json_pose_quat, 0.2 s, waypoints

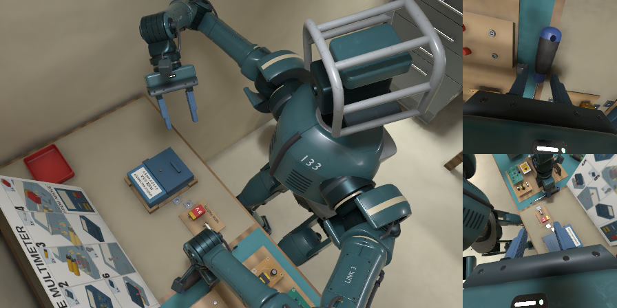R 344 -162 305, 0 67 -74, 100 -1 -1, 54. L 396 124 32, 0 0 -100, 23 -97 0, 44. Base. Camera 496 311 970, -29 -44 -85, -91 41 10
{"right": {"position": [0.344, -0.162, 0.305], "rotation": [0.255, -0.665, -0.656, -0.252], "gripper": 0.054}, "left": {"position": [0.396, 0.124, 0.032], "rotation": [0.000, -0.994, -0.114, 0.001], "gripper": 0.044}, "base": [0.000, 0.000, 0.000]}

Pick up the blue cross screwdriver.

{"right": {"rotation": [0.255, -0.664, -0.656, -0.252]}, "left": {"position": [0.396, 0.124, 0.019], "rotation": [0.000, -0.994, -0.113, -0.001]}}
